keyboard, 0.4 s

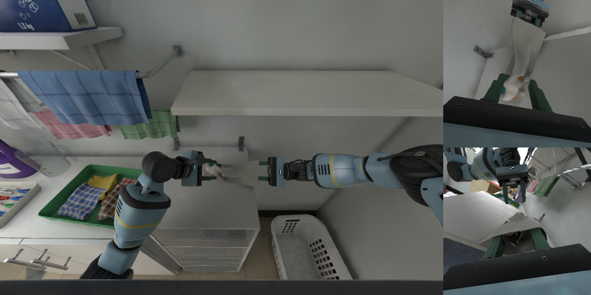R 117 467 367, -100 0 3, 2 -66 75, 45. L -33 437 348, 65 62 44, 0 58 -82, 48. Base. Head 0 43. Camera 1397, 0 68 73, 100 0 0

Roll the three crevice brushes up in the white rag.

L> a20 r4 w2 k11 q2 x3
